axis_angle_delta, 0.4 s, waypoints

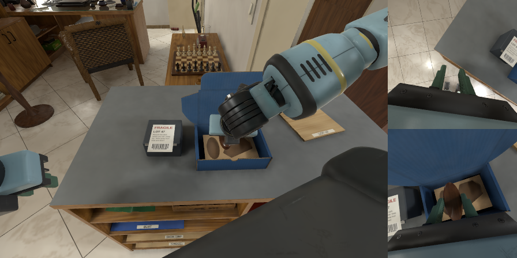R 441 -266 974, 48 -27 -83, -47 -88 1, 41. L 409 173 1056, 40 0 -92, -1 -100 -1, 30. Base. Head -24 47. Camera 161 -32 1364, 62 -28 -73, -41 -91 0

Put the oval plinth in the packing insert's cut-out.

right position: 1.7 1.9 -4.2; rotation: 0.01 -0.05 1.00 6.2; gripper: 0.1
left position: 0.0 0.0 0.0
base: 0.0 -0.1 0.0
